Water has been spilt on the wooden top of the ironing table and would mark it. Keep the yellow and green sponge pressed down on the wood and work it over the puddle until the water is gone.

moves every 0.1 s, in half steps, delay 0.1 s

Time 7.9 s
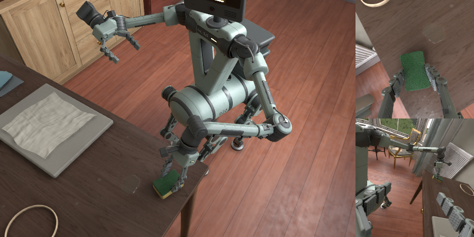C549 R457671483571546446443490418116e429697580 L499721373466591476441500581046e595696413

hold
L500504500500500500494
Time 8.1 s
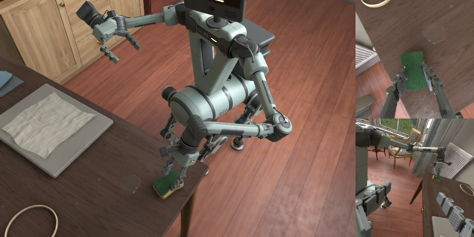C549 R457671483571546446443490418116e429697580 L499721373466591476441500581042e595696413

hold
hold
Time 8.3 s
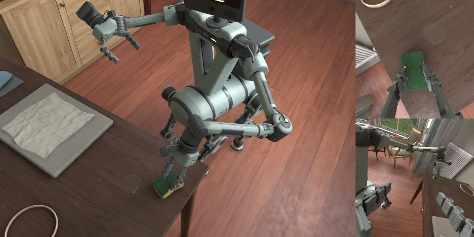C549 R457671483571546446443490418116e429697580 L499721373466591475441500581040e595696413

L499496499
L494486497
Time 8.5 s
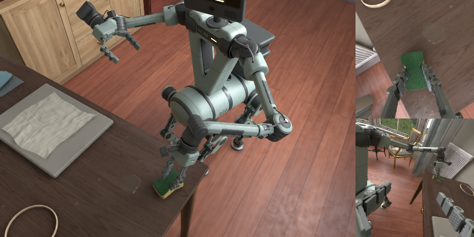C549 R457671483571546446443490418116e429697580 L499720373466591475441500581040e595696413

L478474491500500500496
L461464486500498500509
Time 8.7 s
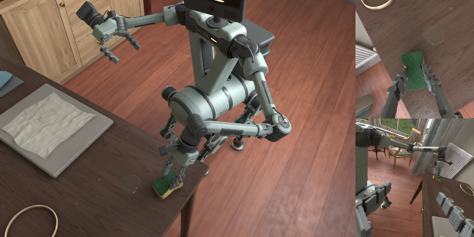C549 R457671483571546446443490418116e429697580 L497718372466591476441500581040e591696412

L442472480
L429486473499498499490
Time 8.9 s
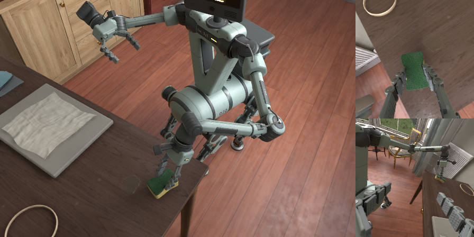C549 R457671483571546446443490418116e429697580 L491714370467591476441500581050e583695411

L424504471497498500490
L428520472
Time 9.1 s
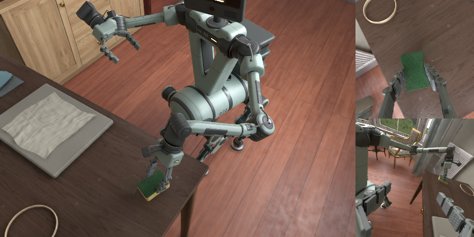C549 R457671483571546446443490418116e429697580 L482714366467591476440500580056e574694411

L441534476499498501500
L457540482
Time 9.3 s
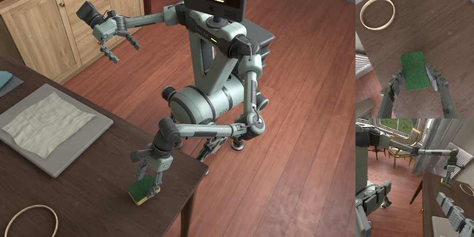C549 R457671483571546446443490418116e429697580 L475718364467591475440500580060e567694412

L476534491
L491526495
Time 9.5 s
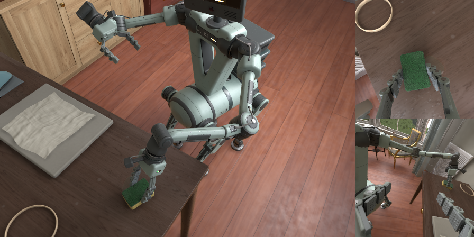C549 R456671483571546446443490418116e429697580 L472722362467591475440500580062e564695413

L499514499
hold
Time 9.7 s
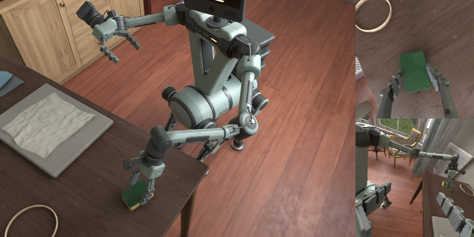C549 R457671483571546446443490418116e429697580 L472722362467591475440500580053e564696413

hold
L500508500500500500492
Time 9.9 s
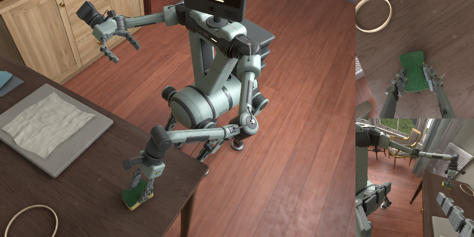C549 R457671483571546446443490418116e429697580 L472722362467591474440500580044e564696413

hold
hold
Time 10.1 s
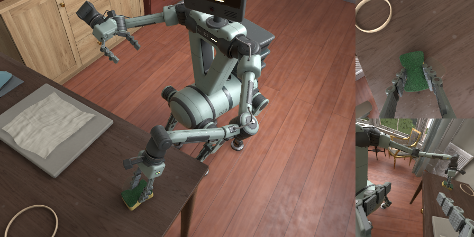C549 R457671483571546446443490418116e429697580 L472722362467591474440500580043e565696413

L492510509
L484510521
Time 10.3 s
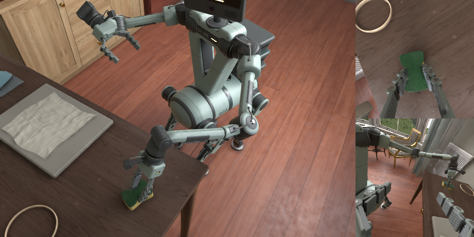C549 R457671483571546446443490418116e429697580 L472722363467591474439500580040e564696413

L475508534
L466508543
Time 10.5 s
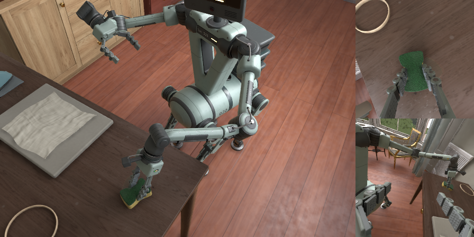C549 R457671483571546446443490418116e429697580 L469722366467591474439501579040e563696413

L464508548503500500508
L463508550
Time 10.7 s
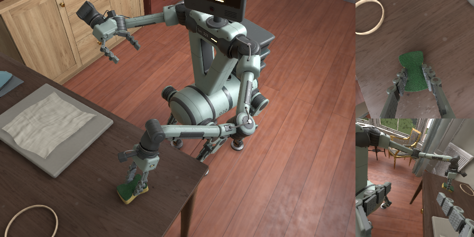C549 R457671483571546446443490418116e429697580 L465722371467591474439501579040e561696414

L465508550
L468508550
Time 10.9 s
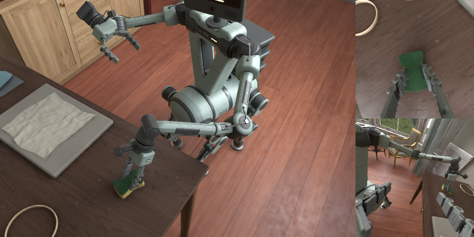C549 R457671483571546446443490418116e429697580 L462722376467591474439500579040e558697415

L486508542
L507508528501502499506
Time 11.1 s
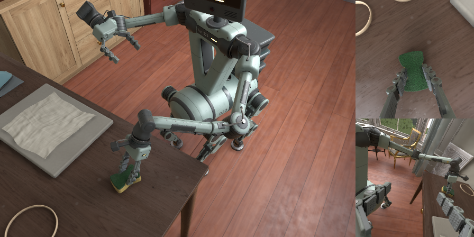C549 R457671483571546446443490418116e429697580 L460722380467591474439501579041e558697415

L524508500
L534508474503500500500
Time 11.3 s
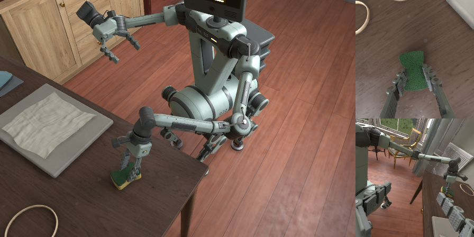C549 R457671483571546446443490418116e429697580 L462722381466591474440501580041e560698414

L539510457
L540508450
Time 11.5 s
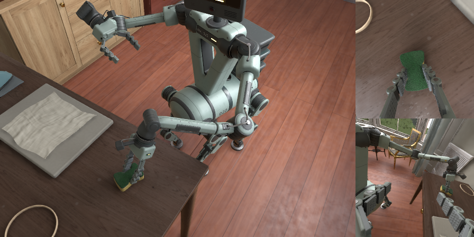C549 R457671483571546446443490418116e429697580 L466722377466591475440499580041e563698414

L539508449
L539508449
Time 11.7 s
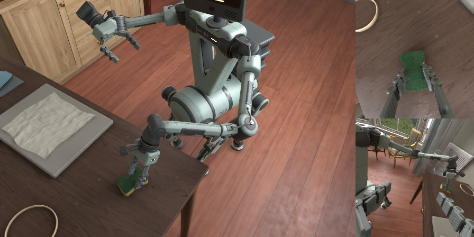C549 R457671483571546446443490418116e429697580 L469722372466591475440499580041e566697413

L539508452
L538508453
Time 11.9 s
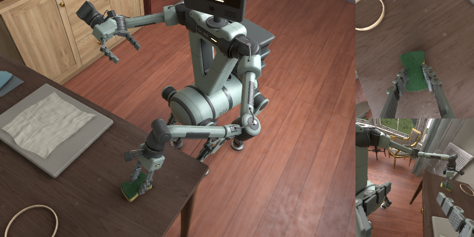C549 R457671483571546446443490418116e429697580 L473722367466591475440499580041e568697413

L531508460
L523508469
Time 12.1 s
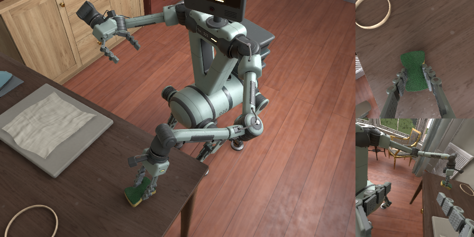C549 R457671483571546446443490418116e429697580 L476722363466591475440499580041e570696412

L515508481
hold
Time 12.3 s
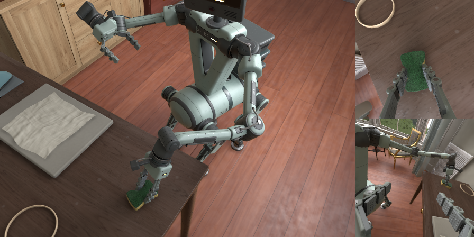C549 R457671483571546446443490418116e429697580 L477722361466591475440499580041e570696412

hold
hold
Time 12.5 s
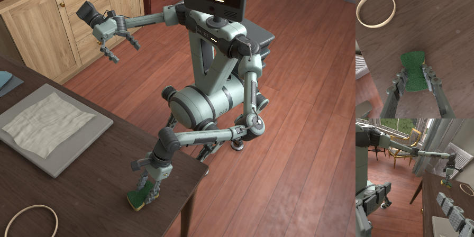C549 R457671483571546446443490418116e429697580 L478722361466591475440499580041e570696412

L507500495
L510490498
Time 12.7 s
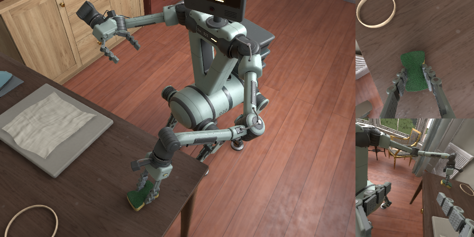C549 R457671483571546446443490418116e429697580 L478722361466591475440499580041e570696412

L517476505
L525462514
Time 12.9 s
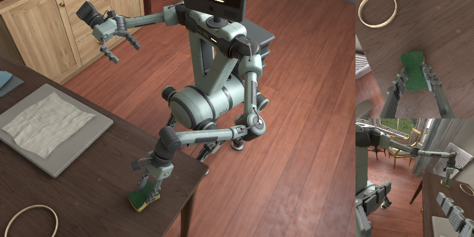C549 R456671483571546446443490418116e429697580 L480720362467591475440500580040e572695412

L541460524500502500500
L554470530
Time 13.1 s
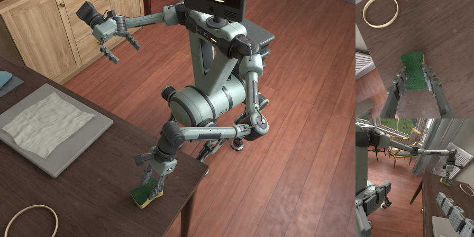C549 R456671483571546446443490418116e429697580 L484715364466591474440500580040e576694411

L561490534501502499500
L561506534
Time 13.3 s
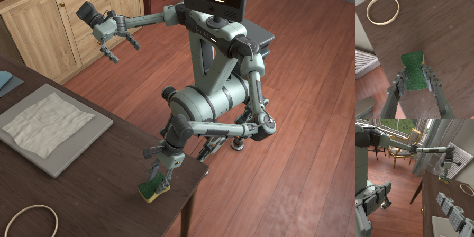C549 R457671483571546446443490418116e429697580 L490713368466591474440501580040e583694411

L551524527501502499500
L538536521
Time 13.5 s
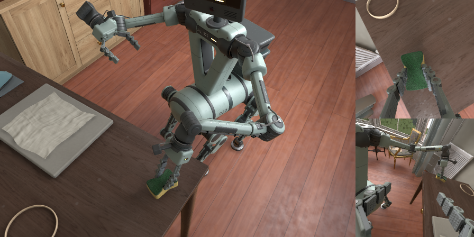C549 R457671483571546446443490418116e429697580 L496716371466591474441501581040e591695412

L519532512
L507522504
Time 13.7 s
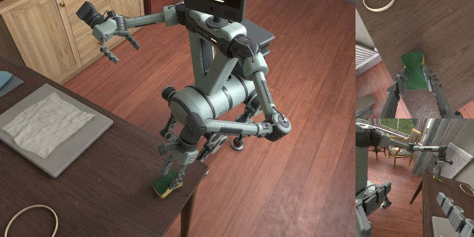C549 R457671483571546446443490418116e429697580 L499719373466591475441501581040e594695413

hold
L500504500
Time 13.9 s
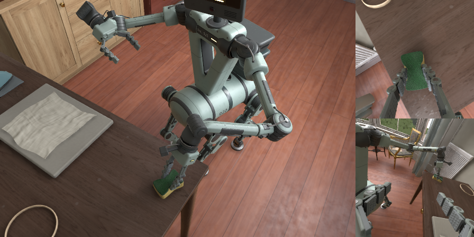C549 R457671483571546446443490418116e429697580 L499721373466591475441500581040e595696413

hold
hold
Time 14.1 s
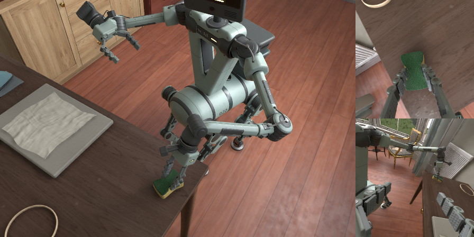C549 R457671483571546446443490418116e429697580 L499721373467591475441500581040e595696413

hold
hold
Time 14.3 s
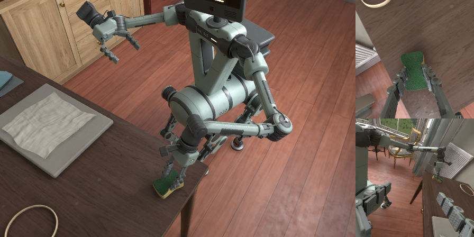C549 R457671483571546446443490418116e429697580 L499721373467591475441500581040e595696413

hold
L500504500
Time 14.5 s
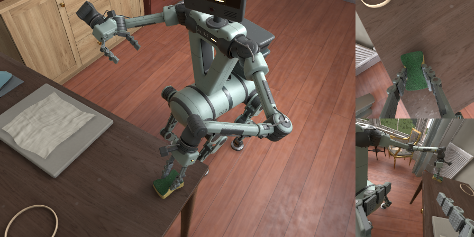C549 R457671483571546446443490418116e429697580 L499721373467591475441500581040e595696413

hold
hold
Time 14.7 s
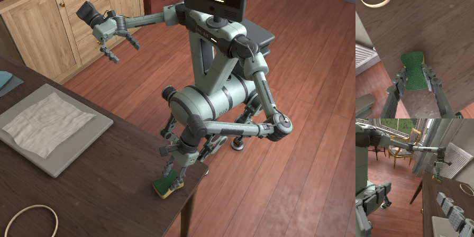C549 R457671483571546446443490418116e429697580 L499721373467591475441500581040e595696413

hold
L501502499500500500534
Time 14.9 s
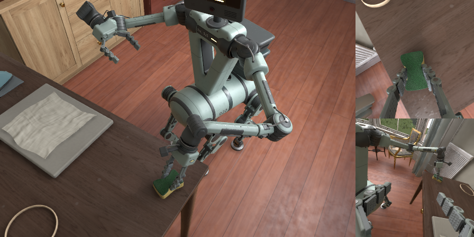C549 R457671483571546446443490418116e429697580 L499721373467591475441500581040e595696413

hold
hold
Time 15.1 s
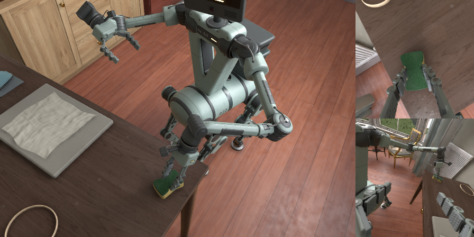C549 R457671483571546446443490418116e429697580 L499721373466591475441500581040e595696413

hold
hold
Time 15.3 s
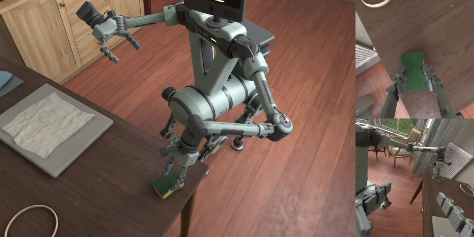C549 R457671483571546446443490418116e429697580 L499721373467591475441500581053e595696413

hold
hold
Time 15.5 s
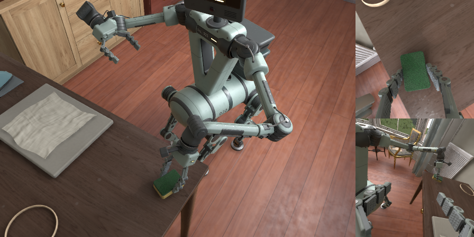C549 R457671483571546446443490418116e429697580 L499721373467591475441500581074e595696413

hold
hold
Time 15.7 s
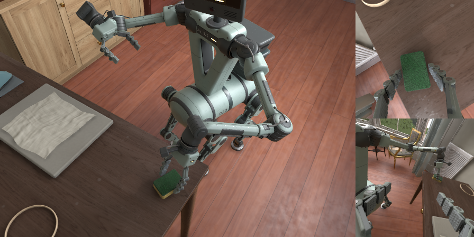C549 R457671483571546446443490418116e429697580 L499721373467591475441500581074e595696413

hold
hold
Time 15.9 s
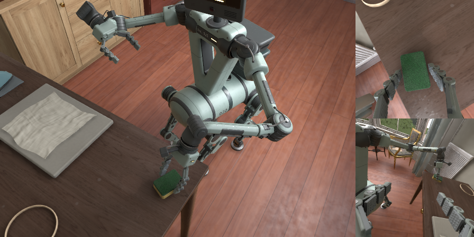C549 R457671483571546446443490418116e429697580 L499721373467591475441500581074e595696413

hold
L499498501
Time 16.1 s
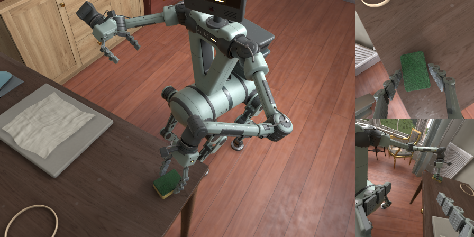C549 R457671483571546446443490418116e429697580 L499721373467591475441500581074e595696413

hold
L500498500
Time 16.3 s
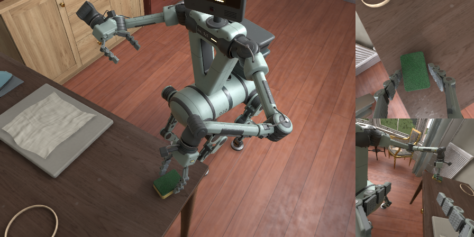C549 R457671483571546446443490418116e429697580 L499721373467591475441500581074e595696413

hold
hold
